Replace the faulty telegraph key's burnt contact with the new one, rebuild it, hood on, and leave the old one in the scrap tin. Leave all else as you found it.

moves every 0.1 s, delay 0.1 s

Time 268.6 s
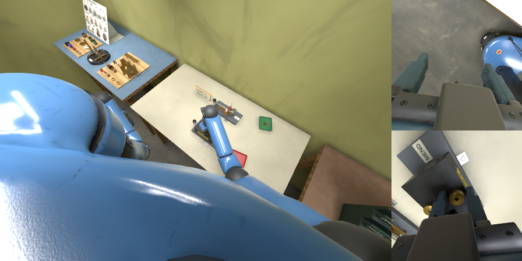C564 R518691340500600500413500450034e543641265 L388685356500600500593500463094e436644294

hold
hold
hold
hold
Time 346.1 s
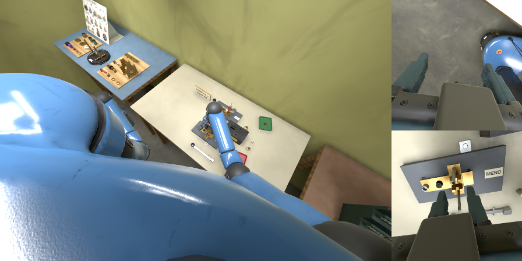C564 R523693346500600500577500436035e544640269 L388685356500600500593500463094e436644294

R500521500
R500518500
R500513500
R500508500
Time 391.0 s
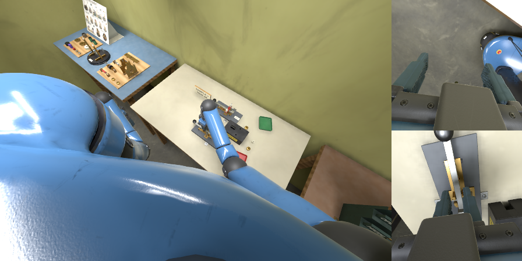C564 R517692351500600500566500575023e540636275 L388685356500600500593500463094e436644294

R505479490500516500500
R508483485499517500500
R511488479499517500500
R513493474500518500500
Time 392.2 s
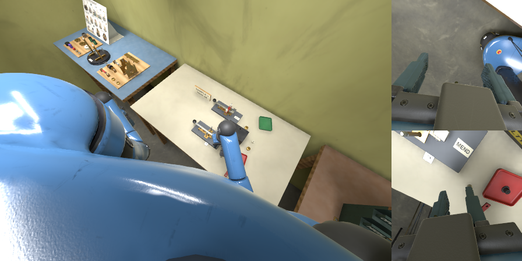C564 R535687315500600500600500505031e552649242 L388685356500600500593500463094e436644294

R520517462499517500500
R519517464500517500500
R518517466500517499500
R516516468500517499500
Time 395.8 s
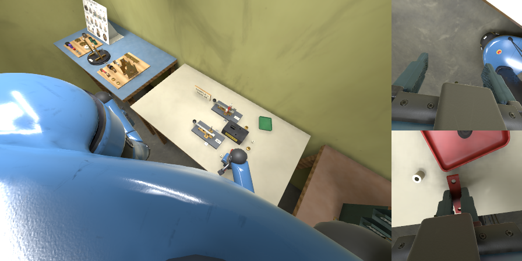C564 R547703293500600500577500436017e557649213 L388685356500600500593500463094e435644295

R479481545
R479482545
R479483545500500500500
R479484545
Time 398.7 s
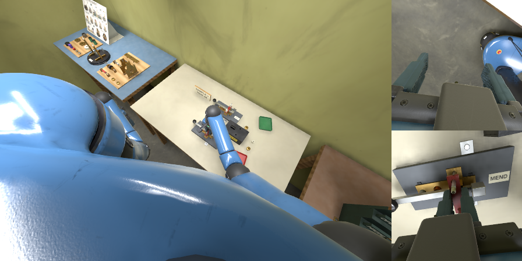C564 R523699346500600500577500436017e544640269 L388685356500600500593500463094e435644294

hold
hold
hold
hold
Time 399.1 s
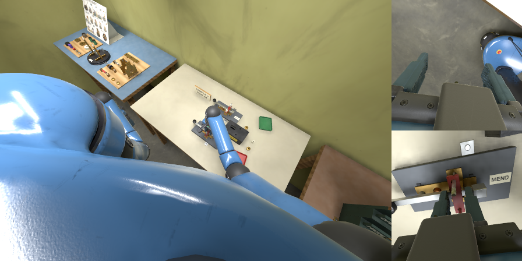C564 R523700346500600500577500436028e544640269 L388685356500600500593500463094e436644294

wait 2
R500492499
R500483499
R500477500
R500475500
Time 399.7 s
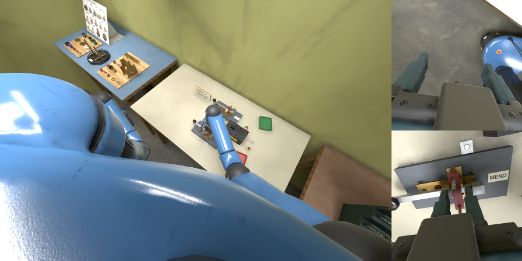C564 R523696346500600500577500436028e544640269 L388685356500600500593500463094e436644294

R500474500
R503475499500501500500
R518482497500505500500
R534491493500508500500
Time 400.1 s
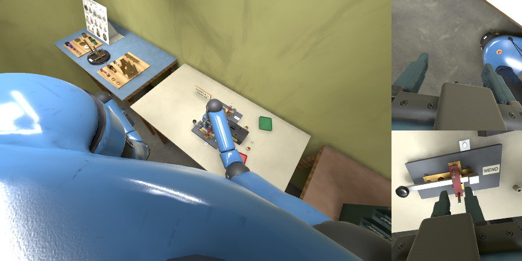C564 R523685346500600500577500436028e544639269 L388685356500600500593500463094e436644294

R545497491500508500500
R550500491500506500500
R552502490499505500500
R551504491499505500500
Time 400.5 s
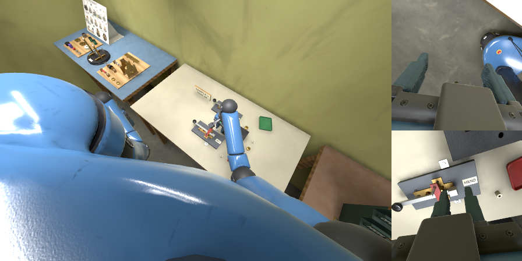C564 R541682342500600500569501428028e551642265 L388685356500600500593500463094e435644294

R550506491500505499500
R550507491500504499500
R550508491500504499500
R550510491500505499500
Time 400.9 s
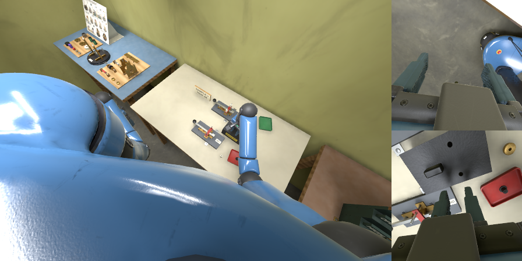C564 R564685338499600500564500423028e558644260 L388685356500600500593500463094e436644294

R549514490500505500500
R547517491500505500500
R544522492500506499500
R539526493500506499500
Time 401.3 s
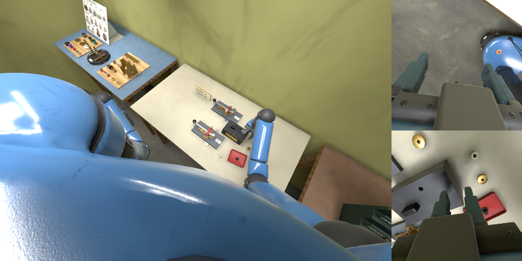C564 R586691334499600500558500418028e564644258 L388685356500600500593500463094e435644294

R526526495500505499500
R513523497500504499500
R505514499
R501504500500501500500
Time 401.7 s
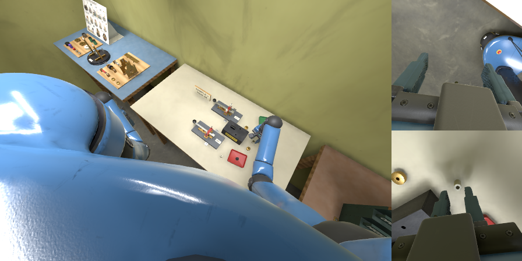C564 R598702332500600500551500414028e567644258 L387685356500600500593500463094e435644294

hold
hold
R500506500
R501513500
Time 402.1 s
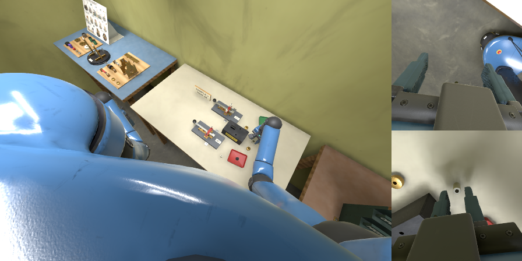C564 R599704332500600500550500413028e568644258 L388685356500600500593500463094e436644294

R501514500
R500512500
R500510500
R500507500
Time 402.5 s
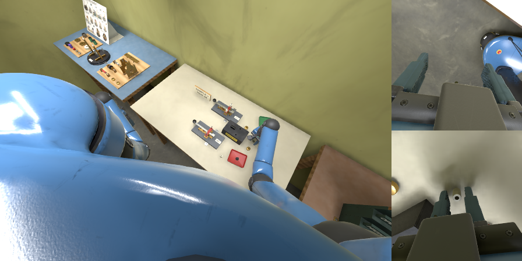C564 R599709332500600499550500413028e568644259 L388685356500600500593500463094e435644294

R500503500
hold
hold
R500500500501500500472
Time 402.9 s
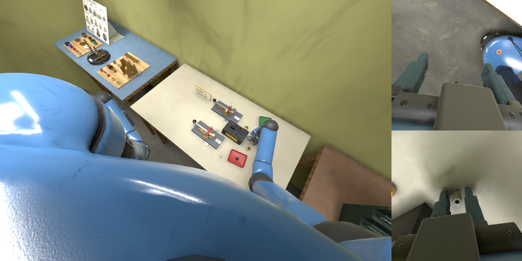C564 R599711332500600499550500413028e568644259 L388685356500600500593500463094e435644294

hold
hold
hold
hold
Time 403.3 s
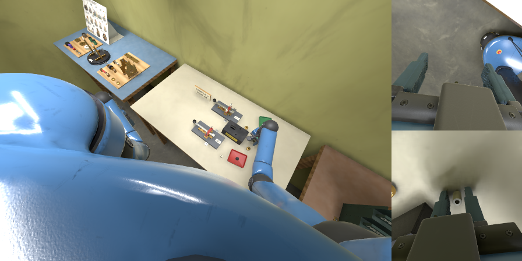C564 R599712332500600500550500413026e568644259 L388685356500600500593500463094e436644294

hold
hold
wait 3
R500487500
R499473500500499500500
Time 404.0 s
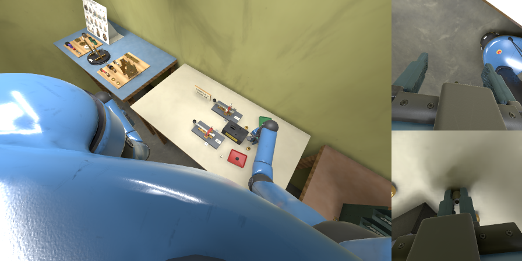C564 R599712332500600500550500413014e568644258 L388685356500600500593500463094e435644294

R492467501499493500500
R483467503499486500500
R471470508500483500500
R460474511500483500500
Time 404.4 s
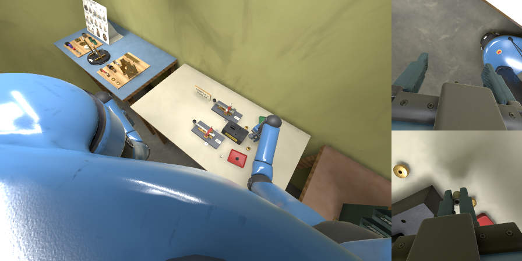C564 R595698333500600500559500419014e566644258 L388685356500600500593500463094e435644294

R453479513499484500500
R450484514500486501500
R449488514500487501500
R449491514500487500500
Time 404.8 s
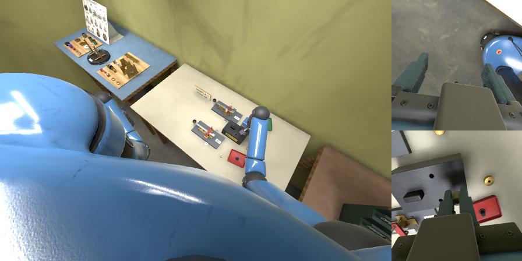C564 R576688338500600500577500436014e561644261 L388685356500600500593500463094e436644294

R449493513500487500500
R448495513500487501500
R448496514500486501500
R449498514500485501500
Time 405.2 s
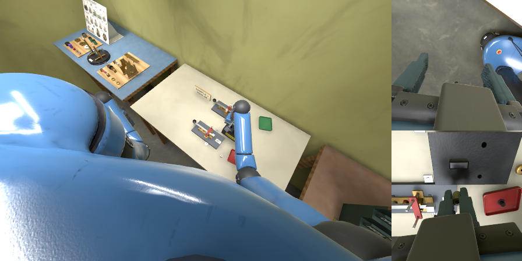C564 R552685344500600500588500453014e554642266 L388685356500600500593500463094e435644294

R452501514500483501500
R458502512500482500500
R472503507501485500500
R486504503501488501500
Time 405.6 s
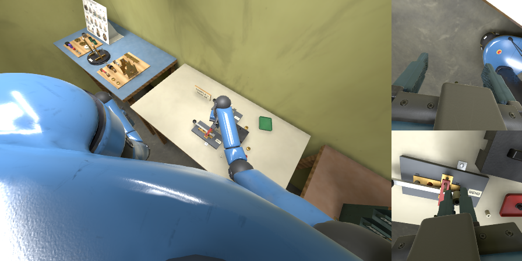C564 R531685350501600499597499478014e546638273 L388685356500600500593500463094e436644294

R495504501500493501500
R500503500
hold
hold
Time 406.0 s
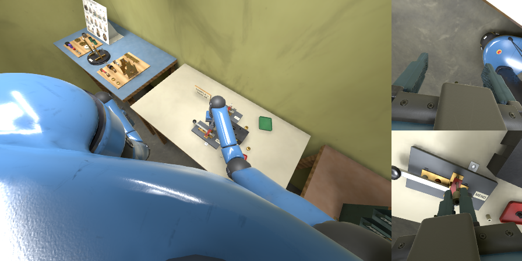C564 R527687351500600500599500489014e545637274 L388685356500600500593500463094e435644294

hold
R500505500
R500510500
R500511499
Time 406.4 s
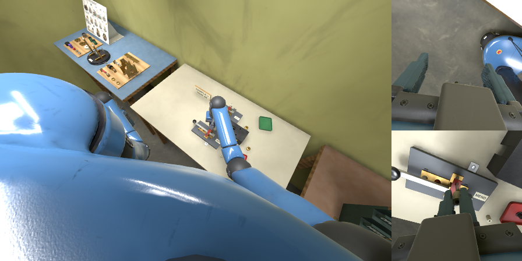C564 R527688351500600500599500489014e545637274 L388685356500600500593500463094e436644294

R500510499
R500506500
hold
hold
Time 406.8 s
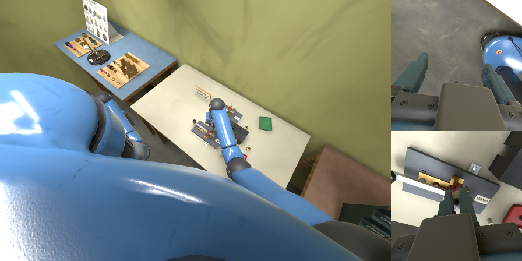C564 R527692352500600500599500489014e545637274 L388685356500600500593500463094e435644295

hold
R500501500
R500499500
R500501500
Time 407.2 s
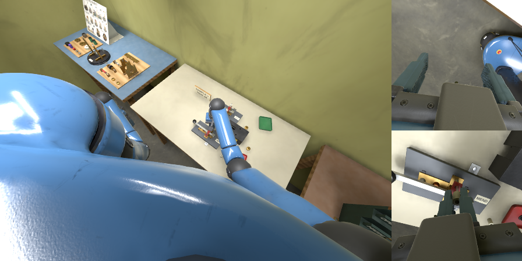C564 R527692351500600500599500489014e545637274 L388685356500600500593500463094e436644294

R501503499
R501502499
hold
hold
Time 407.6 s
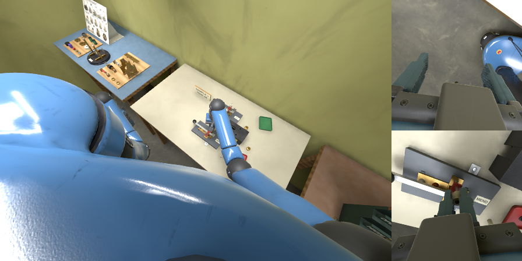C564 R527692351500600500599500489014e545637273 L388685356500600500593500463094e436644294

R499506500
R499513500
R500512500
R500508500500500500511
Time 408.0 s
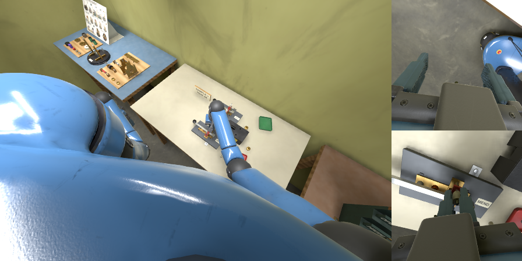C564 R527696351500600500599500489014e545637273 L388685356500600500593500463094e435644294

hold
hold
hold
hold
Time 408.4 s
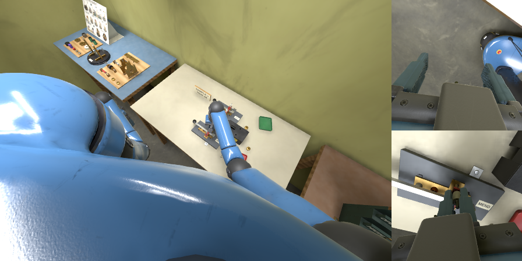C564 R527697351500600500599500489017e545637273 L388685356500600500593500463094e436644294

hold
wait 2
R500491500
R500481500
R500475499
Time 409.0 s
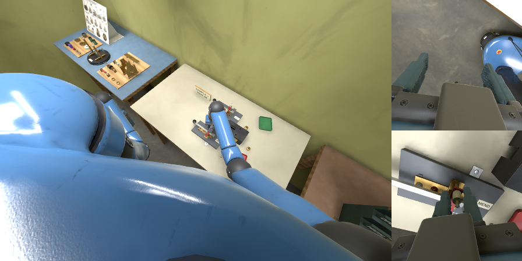C564 R527696351500600500599500489025e545637273 L388685356500600500593500463094e436644294

R501475496500499500504
R506486482500496500500
R512500466500492500500
R516511456500492500500
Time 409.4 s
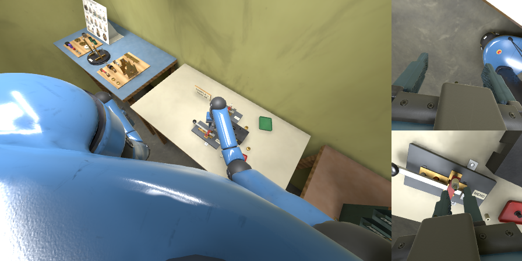C564 R528687348500600500600500492025e546639270 L388685356500600500593500463094e436644294

R517515452500494500500
R517518451500495500500
R517519452499495500500
R516520454499494500500
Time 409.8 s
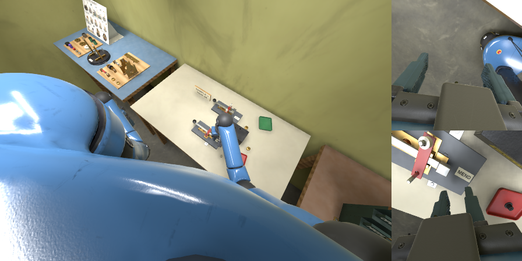C564 R535693328500600501600500502029e551647250 L388685356500600500593500463094e435644294

R514520458500494500500
R511518468500494499500
R508515479500495499500
R504508490500497500500
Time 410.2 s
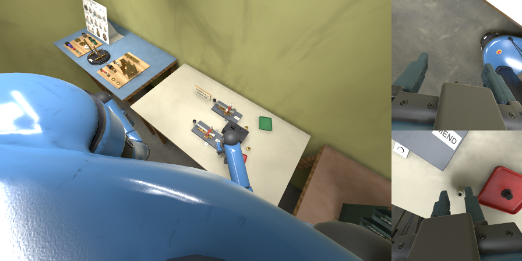C564 R542701310500600500599500511029e555650231 L388685356500600500593500463094e435644294

hold
hold
hold
hold
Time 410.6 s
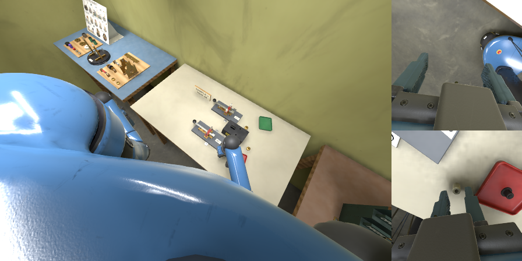C564 R543703307500600501599500514029e555650228 L388685356500600500593500463094e435644294

R500507499
R500513500
R500514500
R500513500
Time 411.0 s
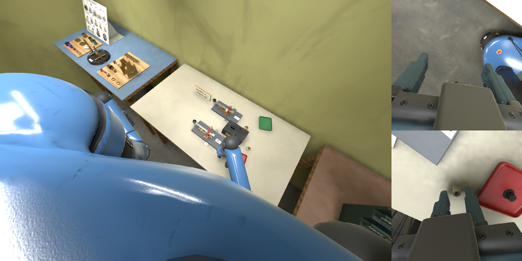C564 R543706307500600500599500514029e555650228 L388685356500600500593500463094e436644294

R500511500
R499507500
R500503500
hold
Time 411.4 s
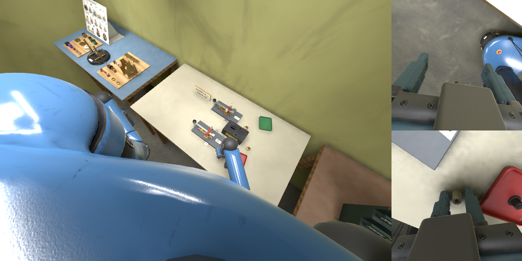C564 R542711307500600500599500514029e555650228 L388685356500600500593500463094e436644294

hold
R500500500500500500471
hold
hold
hold
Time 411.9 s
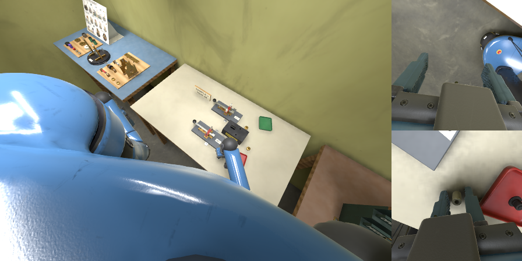C564 R543712307500600500599500514025e555650228 L388685356500600500593500463094e436644294

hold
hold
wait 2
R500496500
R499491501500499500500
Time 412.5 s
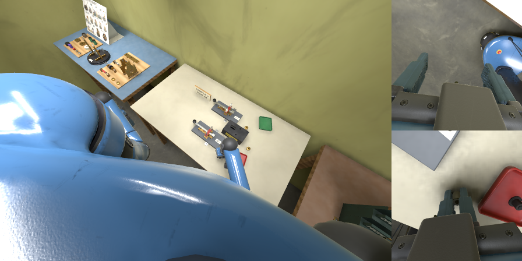C564 R543712307500600500599500514014e555650228 L388685356500600500593500463094e436644294

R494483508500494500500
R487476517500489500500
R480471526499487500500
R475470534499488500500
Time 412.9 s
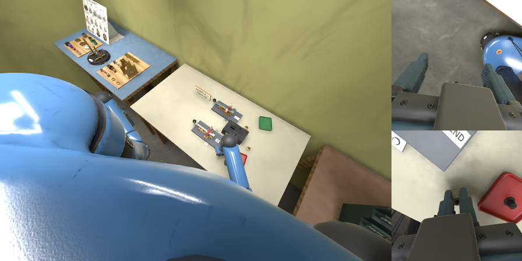C564 R540704311500600501597500523014e554650232 L388685356500600500593500463094e435644295

R473471538500489500500
R473473538500489500500
R472476539500488500500
R472479538500488501500
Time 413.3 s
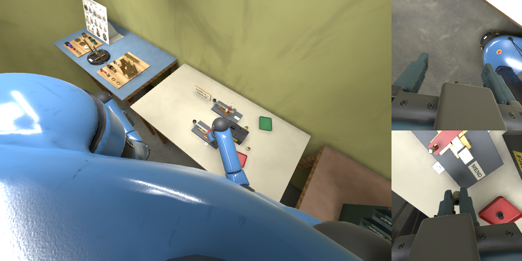C564 R528692327500600500592500540014e549647251 L388685356500600500593500463094e436644294

R479489529500488501500
R487499518501489500500
R494503508501493500500
R499502502
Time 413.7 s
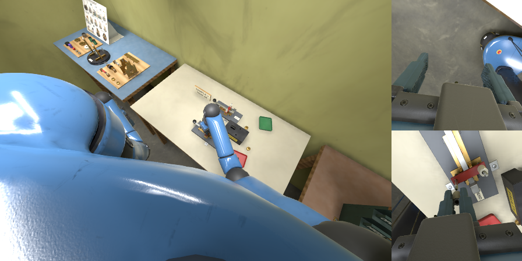C564 R519686339500600499584500555014e543641265 L388685356500600500593500463094e436644294

R501501499
hold
hold
hold
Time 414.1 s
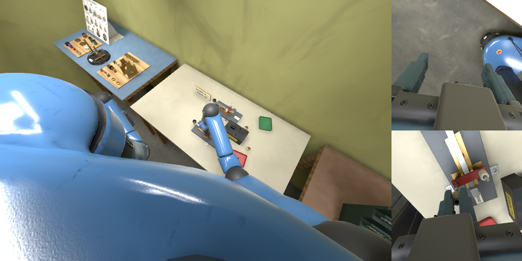C564 R518687341500600500582500558014e543641265 L388685356500600500593500463094e435644294

R500505500
R500510500
R500512499
R500510500
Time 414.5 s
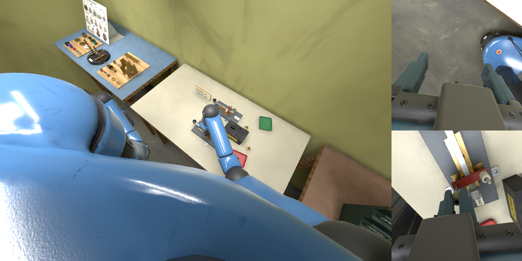C564 R518690340500600500582500558014e543641265 L388685356500600500593500463094e436644294

R500506500
hold
hold
hold
R500506500
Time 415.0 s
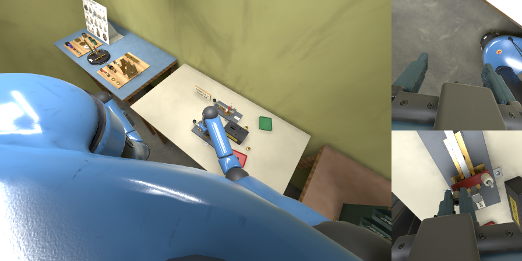C564 R518693340500600500582500558014e543642265 L388685356500600500593500463094e436644294

R500513500
R501512500
R501507500500500500512
R500503500
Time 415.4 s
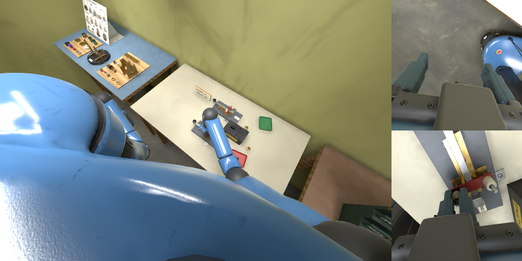C564 R518697341500600500582500558014e543642265 L388685356500600500593500463094e436644294

hold
hold
hold
hold
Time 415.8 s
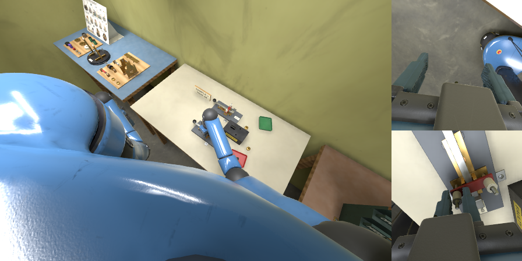C564 R518698341500600500582500558026e543642264 L388685356500600500593500463094e436644294

hold
hold
R500491500
R500481500
R500475500
